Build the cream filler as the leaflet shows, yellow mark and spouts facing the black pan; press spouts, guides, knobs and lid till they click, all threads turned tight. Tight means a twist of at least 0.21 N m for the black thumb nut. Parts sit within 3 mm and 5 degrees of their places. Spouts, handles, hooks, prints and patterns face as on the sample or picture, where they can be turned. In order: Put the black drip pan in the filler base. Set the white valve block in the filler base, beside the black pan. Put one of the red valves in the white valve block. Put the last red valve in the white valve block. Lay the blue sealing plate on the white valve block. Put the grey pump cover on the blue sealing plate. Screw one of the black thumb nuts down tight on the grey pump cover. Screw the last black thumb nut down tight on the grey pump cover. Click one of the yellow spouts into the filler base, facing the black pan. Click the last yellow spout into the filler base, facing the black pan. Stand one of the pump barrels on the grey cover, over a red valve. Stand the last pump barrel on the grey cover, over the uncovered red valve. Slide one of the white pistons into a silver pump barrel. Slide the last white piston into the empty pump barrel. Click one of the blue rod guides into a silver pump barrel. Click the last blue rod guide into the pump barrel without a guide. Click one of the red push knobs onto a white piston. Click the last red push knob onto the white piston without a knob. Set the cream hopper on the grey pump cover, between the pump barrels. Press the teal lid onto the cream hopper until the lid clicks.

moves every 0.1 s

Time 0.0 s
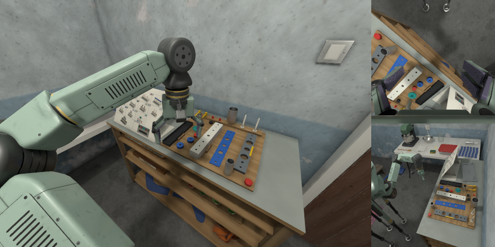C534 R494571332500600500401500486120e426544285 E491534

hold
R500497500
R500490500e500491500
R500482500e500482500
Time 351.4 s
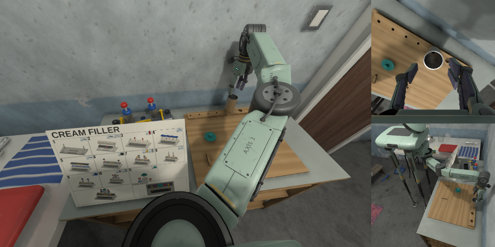C547 R567596400500600500580500561070e554554313 E493547

hold
hold
hold
R500507501
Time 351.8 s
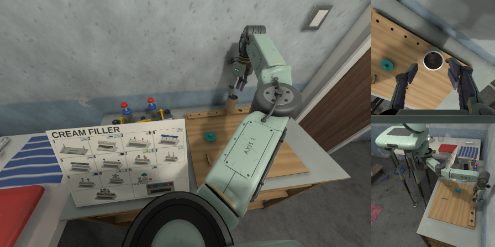C547 R567596400500600500580500561070e554554313 E493547

R500514501
R500521500
R500524500
R500525500
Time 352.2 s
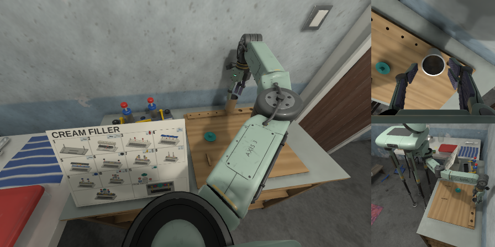C547 R567604400500600500579500561070e557557312 E493547

R501523500
R500518500
R499511500
R500505500
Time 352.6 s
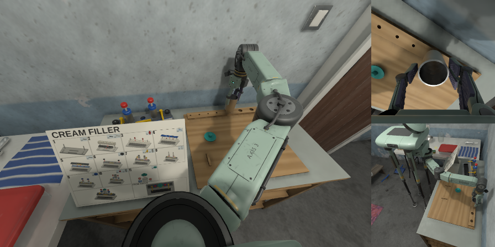C547 R567612400500600500579500561070e559561311 E493547

hold
R500500500500500500478
hold
hold
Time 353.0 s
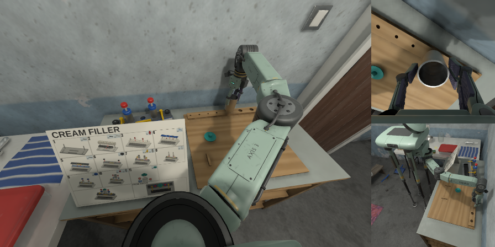C547 R567613400500600500579500561069e559561311 E493547

hold
hold
hold
hold
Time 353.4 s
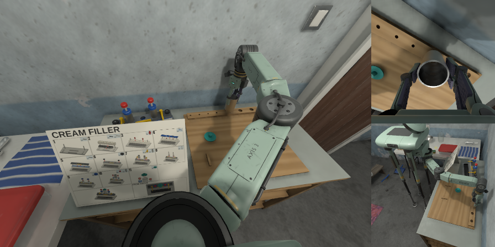C547 R567613400500600500579500561057e559561311 E493547

hold
hold
hold
R500491500
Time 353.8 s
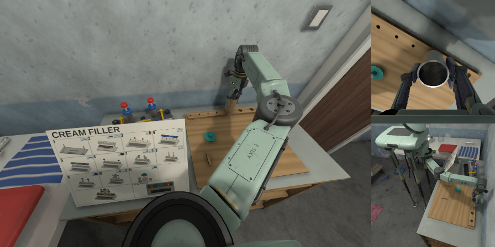C547 R567613400500600500579500561056e559561311 E493547

R499481500
R495467499
R489459498
R482461496
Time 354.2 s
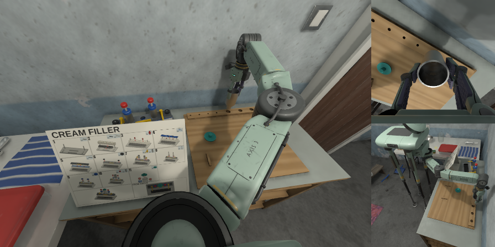C547 R565600400500600500579500561056e556555311 E493547

R478471495500499500500
R482484496500496501500
R486490497500492501500
R486494497500491500500
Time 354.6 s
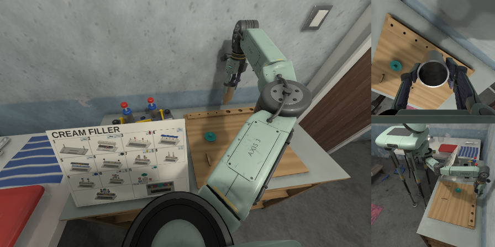C547 R557592398500600500577500564056e556551310 E493547

R481492496500491500500
R469486493500489500500
R459482491499488500500
R453480490499487500500
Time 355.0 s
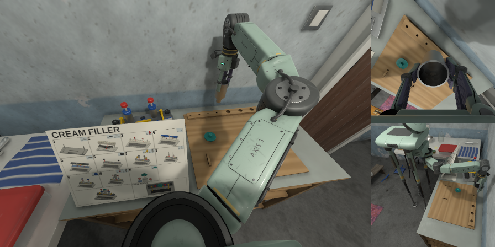C547 R544586396501600500564500577056e555547309 E493547

R451479489500486501500
R450478489500486501500
R451479489500486500500
R452479490500486500500
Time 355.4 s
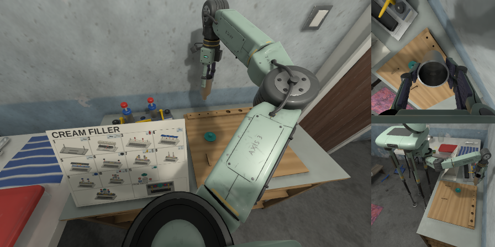C547 R525578392500600500549500587056e551542309 E493547

R451479490499486501500
R450478489499487501500
R450479489500487500500
R453480490500487500500
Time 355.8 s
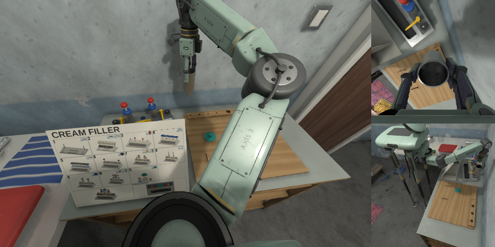C547 R503569387500600500530500595056e543537313 E493547

R457481491500487500500
R465485493500489501500
R471488494500490501500
R472489494500487500500
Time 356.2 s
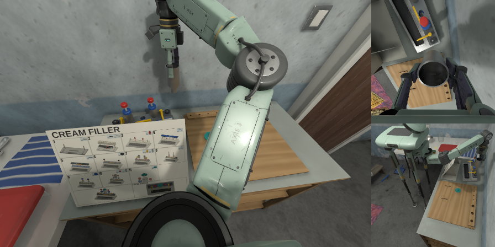C547 R485561383500600500510500599056e535534316 E493547

R470489493500483500500
R469490493500482500500
R471493494500482500500
R475495495500484500500
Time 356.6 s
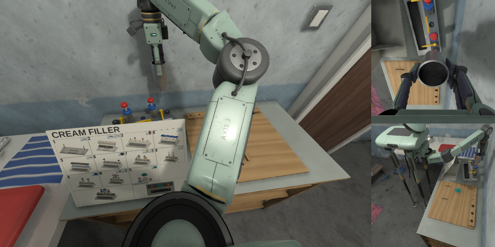C547 R473558381500600500487500599056e527533319 E493547

R479497496500487500500
R480499495500492500500
R476502494500496501500
R467510493e486499504
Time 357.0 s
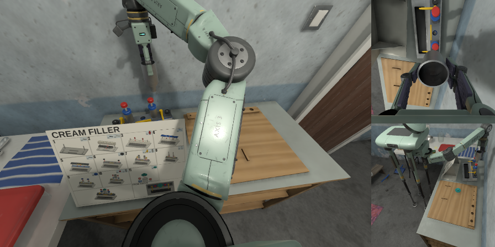C547 R463557378500600500471500596056e521533321 E493547

R459519492e482503507
R461531491
R469542493
R480548496
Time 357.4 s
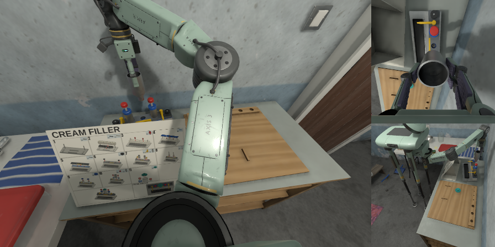C547 R448567375500600500470500595056e516537325 E493547

R487550497500500500500
R493545498
R497537499
R499524500
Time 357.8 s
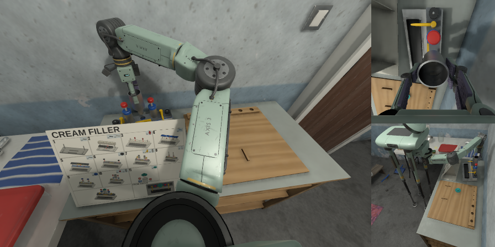C547 R442588374500600500470500595056e518545328 E493547

R500514500
R500506500
hold
hold
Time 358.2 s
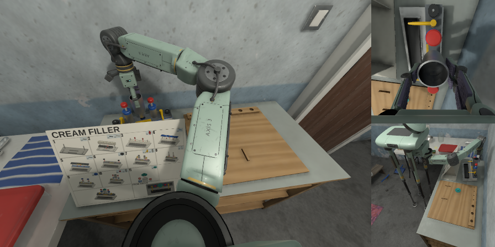C547 R442594374500600500470500595056e519547329 E493547

R502504496505500502500
R503509494509500503500
R503508495
R500505498
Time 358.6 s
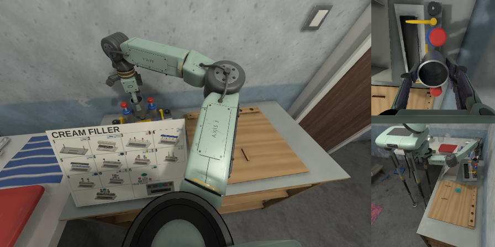C547 R443596373498600508470491595056e524547327 E493547

R500503499500500500500
R501501498
R501500497
R501501497
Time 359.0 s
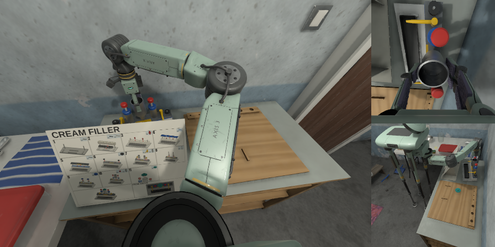C547 R443597372497600509470491595056e525547327 E493547

R500502501496500499500
R499503505493500498500
R498503504
hold
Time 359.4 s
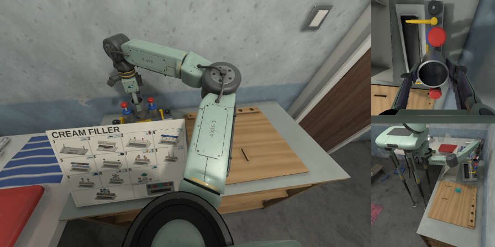C547 R443598373499600504470496595056e522548328 E493547

hold
hold
R500504501499500500500
R499507501498500499500
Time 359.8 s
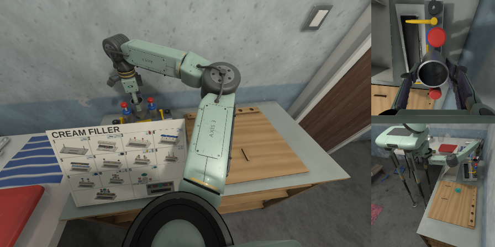C547 R443598373499600504470496595056e522548329 E493547

R499510502498500499500
R499512502498500499500
R500512502497500500500
R500511502
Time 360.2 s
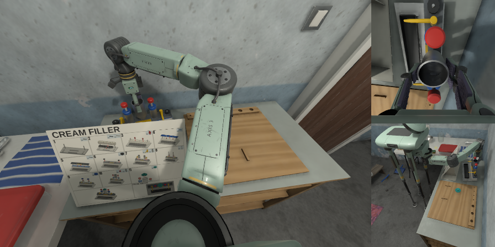C547 R442601374500600501470499596056e521550330 E493547

R499509501
hold
hold
R500506500
R500504500
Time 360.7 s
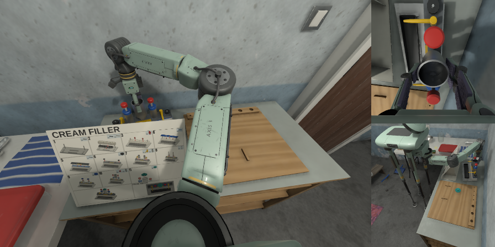C547 R442601374499600501470499595056e520550330 E493547

R500502500
R500500500499500499511
hold
hold
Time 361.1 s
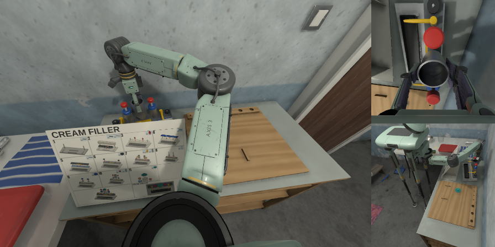C547 R442601374500600500470500595060e520550330 E493547

hold
hold
hold
R500492500
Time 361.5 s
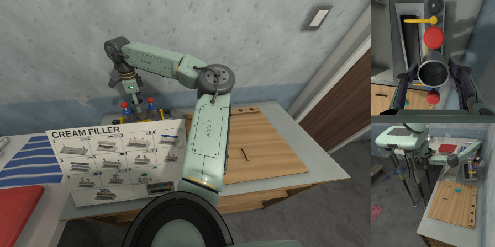C547 R442601374500600500470500595068e520550330 E493547

R500482500
R500469500
R501458500
R505451499
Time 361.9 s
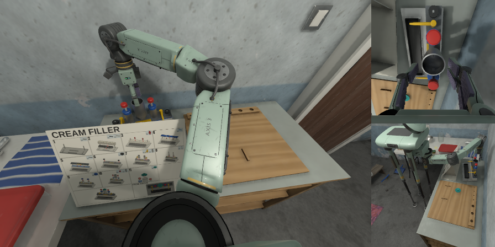C547 R442588374500600500470500596068e518544328 E493547

R510450498
R521458495
R532469493500500500465
R542486491500504500500
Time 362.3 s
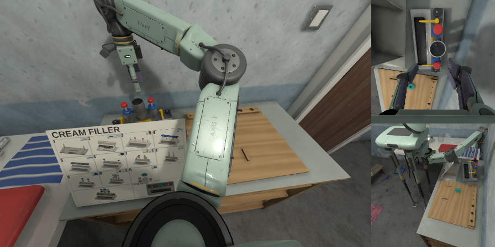C547 R451569372500600500470500596067e522536323 E493547

R547503489500508500500
R547516489500510500500
R545523490499510500500
R545527490499508500500
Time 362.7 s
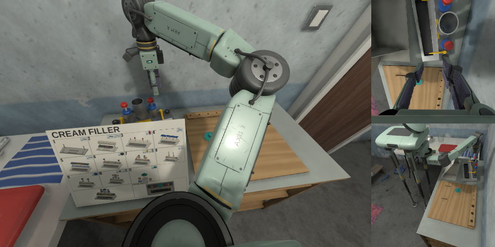C547 R471574367500600501483499599039e541538315 E493547

R544527490499506500500
R543527490499506499500
R543527490500506499500
R543527490500506500500
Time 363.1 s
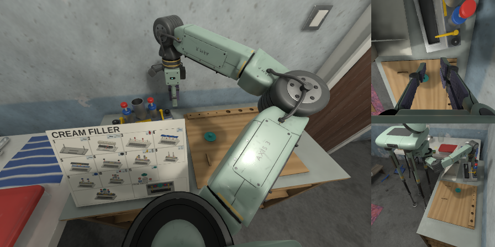C547 R490586363500600501493499600033e557545305 E493547

R543527489499506500500e531513472
R544527490499506500500
R544526490500506500500
R543527490500506500500
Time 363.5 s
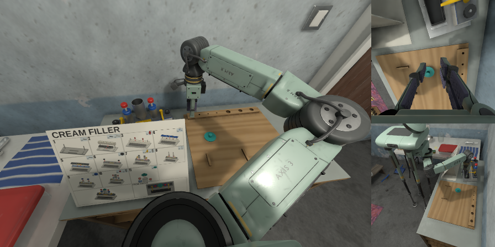C547 R509598358499600500502500600033e570551293 E493547

R542526490500506499500
R536522491500505499500
R530519493500505500500
R522515495499504500500
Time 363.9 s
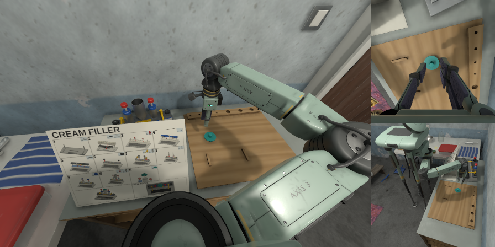C547 R524607355500600501509499600033e578557281 E493547

R517514496499503500500
R514519497500502499500
R512524497
R507521499
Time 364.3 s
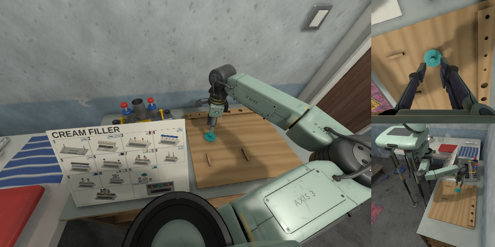C547 R531615353500600500513500599033e581562277 E493547

R502514500
R500506500
hold
hold
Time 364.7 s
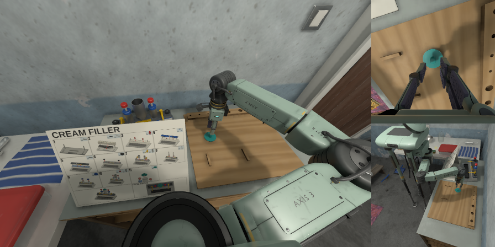C547 R532620353500600500513500599033e581563277 E493547

R499507500
R499514500
R499520500
R500522500
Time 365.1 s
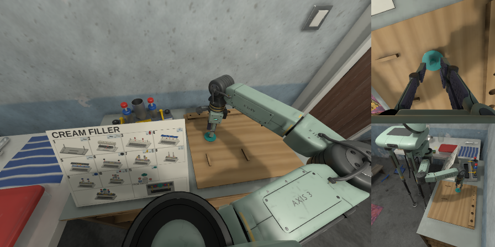C547 R532626353500600500513500599033e582566277 E493547

R500518500
R500512499
R500506500
R500502500
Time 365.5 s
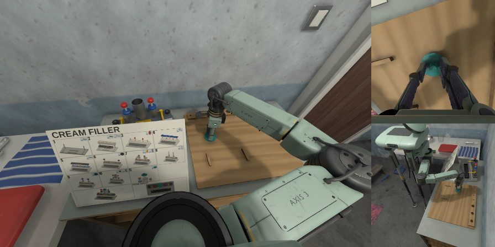C547 R532631353500600500513500599033e582569277 E493547

hold
R500499500500500501468
hold
R500500500500500500500
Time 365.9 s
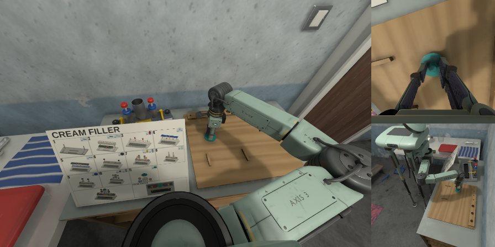C547 R532631353500600500513500599025e582569277 E493547

hold
hold
hold
hold
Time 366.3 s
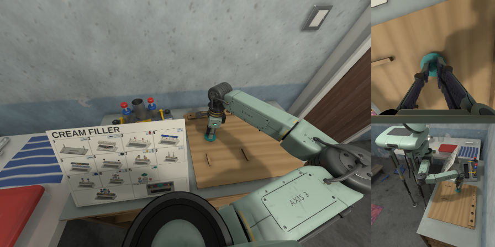C547 R532631353500600500513500599016e582569277 E493547

hold
hold
hold
R500492500
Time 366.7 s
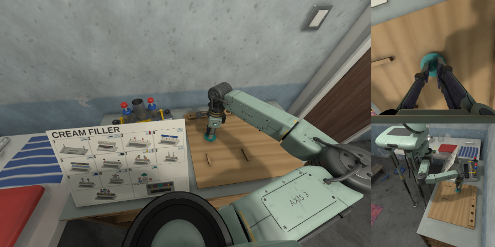C547 R532631353500600500513500599015e582569277 E493547

R498482501
R491470502
R484463504
R479467505500499500500
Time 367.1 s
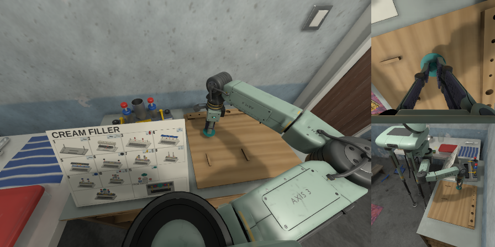C547 R528620353500600500513500599015e580563279 E493547

R477476505500497500500
R477484505500495500500
R476487506500495500500
R468484508500494500500
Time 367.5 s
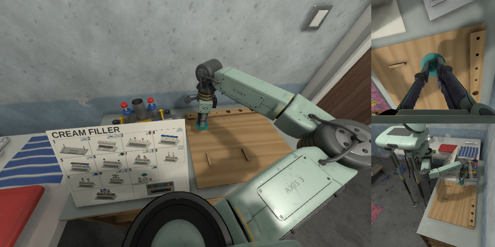C547 R518611356500600500507500600015e576558287 E493547

R458480510500494500500
R454478510500494500500
R452477511500493500500
R453477511500493501500
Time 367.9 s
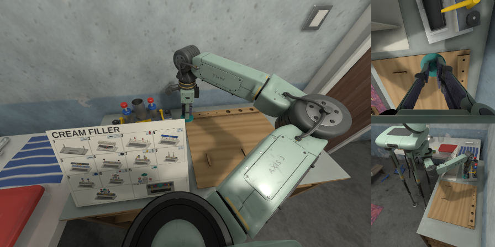C547 R499602360501600500497500600015e565552300 E493547

R454477511500494501500
R454477510500494500500
R452477511501493500500
R452477511501493500500
